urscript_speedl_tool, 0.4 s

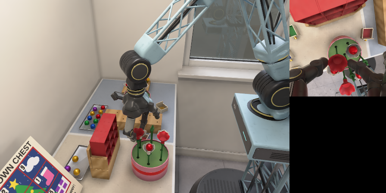R -24 559 616, 2 100 3, 48 -3 88, 44, tips 0 -35 176, 30 111 168, 0 32 178, -30 110 168. Base. Camera 786, 0 54 84, 100 0 0

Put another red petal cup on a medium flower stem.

speedl(in_tool([0.001, -0.006, 0.009, 0.00, 0.00, 0.00]), a=5)
rq_move(205)
set_thumb([0.000, 0.000, 0.000])
set_index([0.000, 0.000, 0.000])
set_middle([0.000, 0.003, 0.002])
set_ring([0.000, 0.000, 0.000])
set_base([0.000, 0.000, 0.000])
